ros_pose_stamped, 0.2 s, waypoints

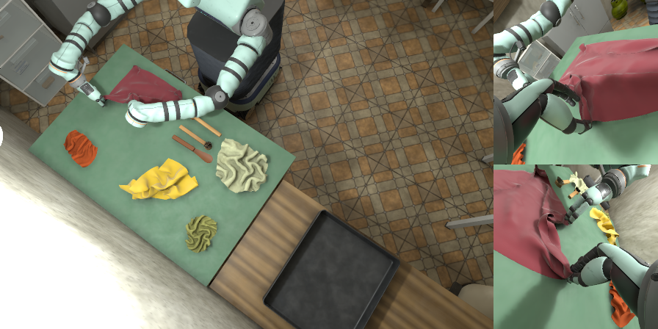R 719 -158 26, 0 0 -100, 21 98 0, 0, tips 9 35 105, 18 37 104, 5 44 106. L 668 8 28, -1 0 -100, 22 97 0, 40, tips 13 -13 104, 17 -66 105, 3 -66 106. Base. Camera 847 668 1245, -20 -15 -97, -57 82 -1
right_pose: {position: {x: 0.7192, y: -0.1578, z: 0.0261}, orientation: {x: 0.104, y: 0.995, z: 0.000, w: 0.001}}
right_gripper: {position: 0.0000}
right_thumb: {thumb_x: 0.0091, thumb_y: 0.0346, thumb_z: 0.1047}
right_index: {index_x: 0.0179, index_y: 0.0374, index_z: 0.1038}
right_middle: {middle_x: 0.0046, middle_y: 0.0444, middle_z: 0.1056}
left_pose: {position: {x: 0.6680, y: 0.0079, z: 0.0278}, orientation: {x: -0.112, y: -0.994, z: 0.000, w: 0.003}}
left_gripper: {position: 0.0402}
left_thumb: {thumb_x: 0.0126, thumb_y: -0.0131, thumb_z: 0.1044}
left_index: {index_x: 0.0175, index_y: -0.0658, index_z: 0.1055}
left_middle: {middle_x: 0.0032, middle_y: -0.0659, middle_z: 0.1055}
base: {forward: 0.0000, left: 0.0000, turn_left: 0.000}

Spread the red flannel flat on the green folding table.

right_pose: {position: {x: 0.7195, y: -0.1580, z: 0.0258}, orientation: {x: 0.104, y: 0.995, z: 0.000, w: 0.001}}
right_thumb: {thumb_x: 0.0173, thumb_y: 0.0703, thumb_z: 0.0838}
right_index: {index_x: 0.0141, index_y: 0.0179, index_z: 0.0918}
right_middle: {middle_x: 0.0041, middle_y: 0.0306, middle_z: 0.0982}
left_pose: {position: {x: 0.6674, y: 0.0062, z: 0.0137}, orientation: {x: -0.146, y: -0.989, z: 0.002, w: 0.002}}
left_gripper: {position: 0.0403}
left_thumb: {thumb_x: 0.0126, thumb_y: -0.0127, thumb_z: 0.1045}
left_index: {index_x: 0.0174, index_y: -0.0653, index_z: 0.1056}
left_middle: {middle_x: 0.0032, middle_y: -0.0651, middle_z: 0.1050}
